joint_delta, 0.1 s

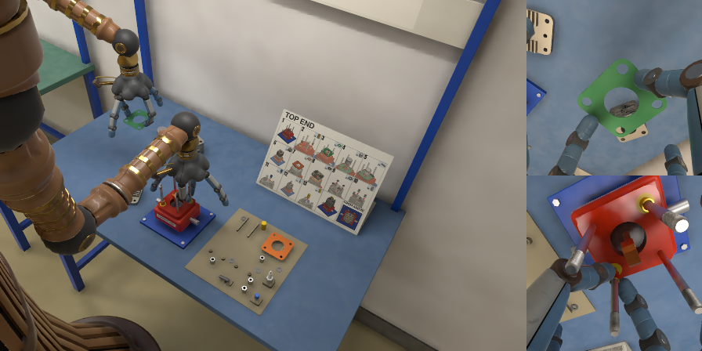R joints -84 16 62 90 -14 -98 -20, 516 64 116, 0 0 -100, 75 66 0, 7, tips 0 -12 178, 121 0 175, 0 15 178, -121 0 175. L joints 71 81 -126 110 66 -60 -23, 517 416 206, 0 0 -100, -33 94 0, 66, tips 0 43 178, 116 0 177, 0 -42 178, -117 0 176. Torso joints 693. Base. Camera 72 -745 1108, 49 52 -69, 78 -62 9

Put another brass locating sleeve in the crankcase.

R490501514492498513498493t500504498i500500500m500493496r500500500 L500500500500500500500485t500489496i500500500m499517493r500500500 B500500500
